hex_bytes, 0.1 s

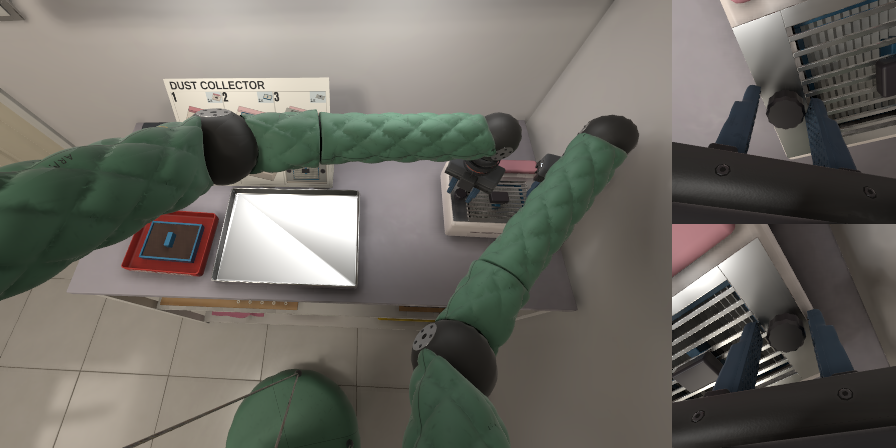R 474 678 376, 0 100 0, 93 0 -37, 40. L 279 678 391, 0 100 0, 82 0 -57, 40. Base. Camera 775, -5 91 42, 100 6 0

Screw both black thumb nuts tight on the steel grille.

7FC7FC7F98037FC748A258008057F98027FC74BA25800800800
